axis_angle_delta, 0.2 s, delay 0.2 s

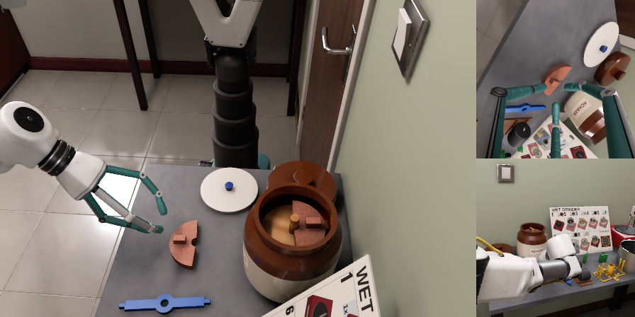R 565 -31 82, -6 64 -76, -25 73 64, 38, tips 0 -26 200, 22 13 200, -21 13 199. Camera 949 232 703, -68 -16 -72, -22 98 -2

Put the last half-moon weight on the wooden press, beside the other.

position: -0.1 2.7 -0.7; rotation: -0.86 -0.27 0.43 41.4; index: 0.0 0.0 0.0; middle: 0.0 0.0 0.0
